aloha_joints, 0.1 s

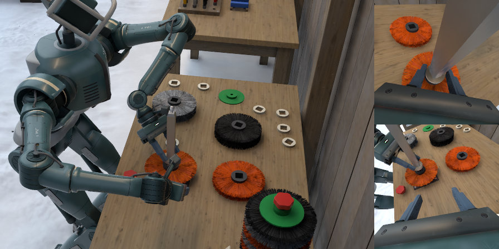R joints 100 62 -105 79 -36 75 -83, 501 -274 895, -1 75 -67, 100 1 -1, 74. L joints 113 1 -117 118 -134 66 114, 421 -86 847, 68 -28 -68, -37 -93 2, 48. Torso joints 262. Base. Camera 849 -1239 1932, -24 75 -62, 94 33 3
[1.965, 0.026, -2.042, 2.061, -2.331, 1.144, 1.996, 0.43, 1.743, 1.082, -1.835, 1.382, -0.631, 1.310, -1.455, 0.67, 0.262, 0.000, 0.000, 0.000]

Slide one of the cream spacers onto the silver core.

[1.917, 0.007, -2.077, 2.048, -2.389, 1.148, 2.028, 0.34, 1.741, 1.082, -1.835, 1.382, -0.631, 1.308, -1.458, 0.67, 0.263, 0.000, 0.000, 0.000]
